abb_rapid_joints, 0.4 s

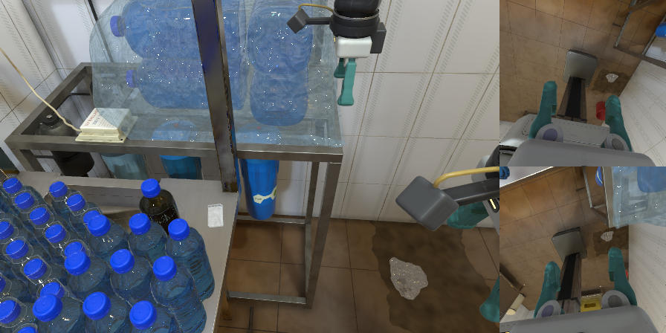R joints 20 17 3 112 -1 51 -17, 422 -294 314, 0 0 -100, 0 -100 0, 72. L joints -20 1 6 126 0 53 27, 339 40 343, 0 0 -100, 0 -100 0, 72. Torso joints 840. Camera 509 207 611, 12 -70 -70, -99 -11 -5
T_ROB_R: MoveAbsJ [20.1,17.3,2.8,111.5,-1.1,51.3,-16.7], vmax, fine, tool0;
T_ROB_R: g_MoveTo 72.0;
T_ROB_L: MoveAbsJ [-20.0,1.0,6.4,126.2,-0.2,52.9,26.5], vmax, fine, tool0;
T_ROB_L: g_MoveTo 72.0;
Set_torso [839.8];

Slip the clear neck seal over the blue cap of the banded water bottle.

T_ROB_R: MoveAbsJ [20.2,16.8,2.9,111.3,-1.1,52.1,-16.6], vmax, fine, tool0;
T_ROB_L: MoveAbsJ [-20.7,0.3,5.8,125.9,-0.1,53.8,26.5], vmax, fine, tool0;
Set_torso [796.1];
